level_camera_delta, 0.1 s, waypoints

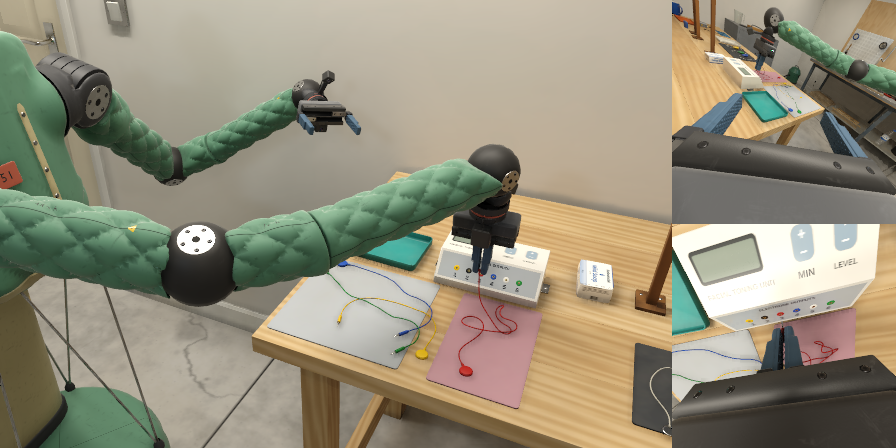R 273 624 905, 5 99 10, 91 -1 -42, 4. L -3 515 1321, 34 8 -94, -93 -14 -35, 110. Camera 693, 0 51 86, 100 0 0

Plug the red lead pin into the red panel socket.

R501506504500500500496 L500500501500500500500
